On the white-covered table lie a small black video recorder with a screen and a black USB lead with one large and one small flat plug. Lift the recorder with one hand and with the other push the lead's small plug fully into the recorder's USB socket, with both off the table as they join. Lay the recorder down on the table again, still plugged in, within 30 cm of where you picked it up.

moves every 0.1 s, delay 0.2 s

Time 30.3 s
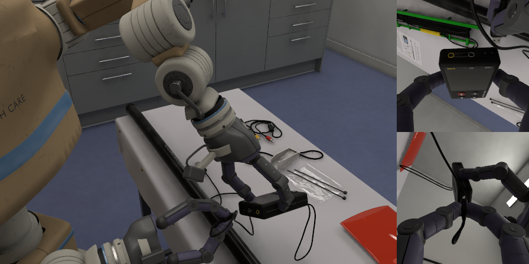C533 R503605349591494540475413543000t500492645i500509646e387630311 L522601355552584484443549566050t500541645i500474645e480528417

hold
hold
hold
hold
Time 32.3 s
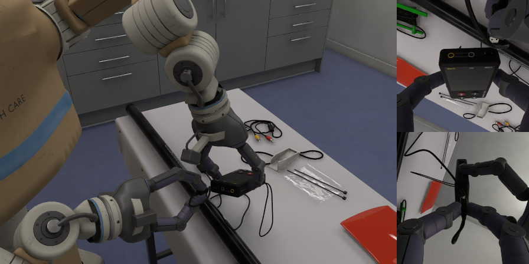C533 R494602361577528558504408539000t500492645i500509646e405623300 L510606373528596505417521552050t500541645i500474645e478522419

R492497510500495510500e527477489 L489500513501495509500e501499505
R495497505500497506500 L494499506500497505500e500500501
L497499502
hold
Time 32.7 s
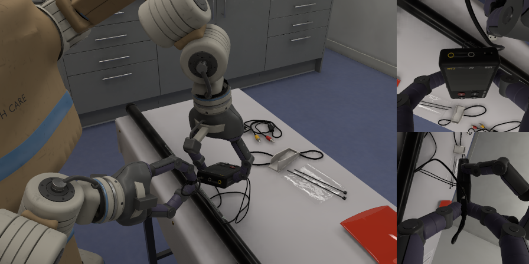C533 R490601366567539563516409539000t500492645i500509646e420613294 L505607379512599508411507545050t500541645i500474645e479521423

R499498501500499500500
Rt500533477i500451455
hold
R499499500
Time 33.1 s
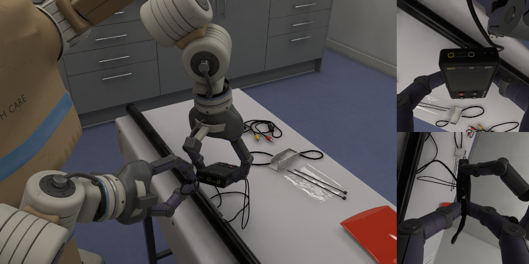C533 R490601366565540564517410539000t500492645i500509646e422611293 L505607380510599508411506544050t500541645i500474645e479521424

hold
hold
hold
hold
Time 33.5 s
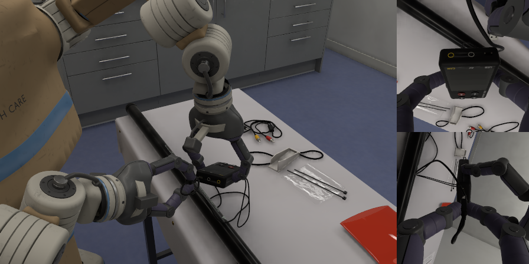C533 R490601366565540564517410539000t500492645i500509646e422611293 L505607380510599508411506544050t500541645i500474645e479521423

hold
hold
hold
hold
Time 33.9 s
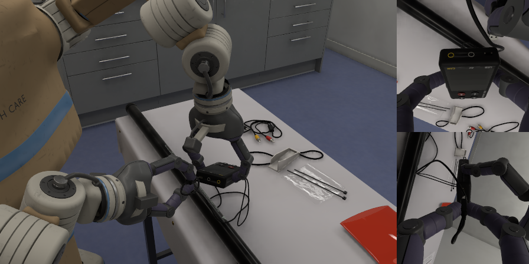C533 R490601366565540564517410539000t500492645i500509646e422611293 L505607380510599508411506544050t500541645i500474645e479521423

hold
hold
hold
hold
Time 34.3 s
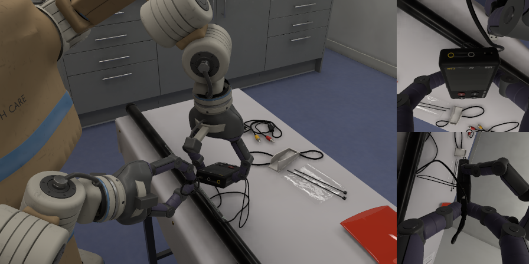C533 R490601366565540564517410539000t500492645i500509646e422611293 L505607380510599508411506544050t500541645i500474645e479521423

R499499500
R500502498
R501506496e492503493
R503510496e490503491
R504510497e491504494
R505509500e494505499
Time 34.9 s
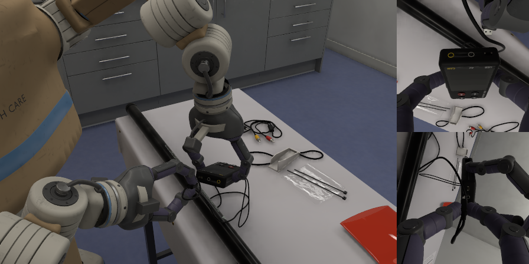C533 R491603365565540564517410540000t500492645i500509646e420612292 L505607380510599508411506544050t500541645i500474645e479521423

R504505503
R503501505
R502496505
R500492505
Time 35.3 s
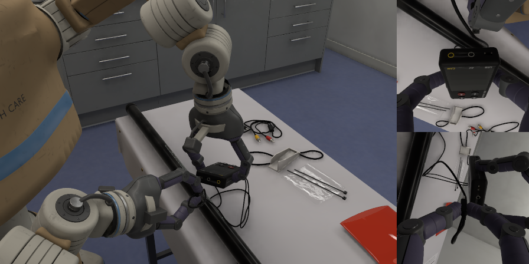C533 R493607365565540564517410540000t500492645i500509646e418613291 L505607380510599508411506544050t500541645i500474645e479521423

R499490506
R498490506
R496491506
R495494505
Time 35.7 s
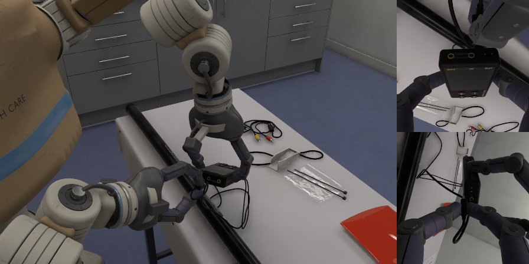C533 R493604367565540564517410539000t500492645i500509646e420612292 L505607380510599508411506544050t500541645i500474645e479521423

R495496504
R496498502
hold
hold
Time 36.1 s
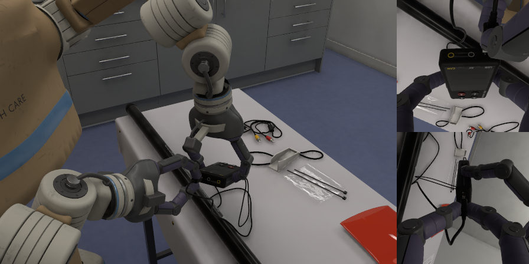C533 R492603369565540564517410539000t500492645i500509646e422611293 L505607380510599508411506544050t500541645i500474645e479521423

hold
hold
hold
hold
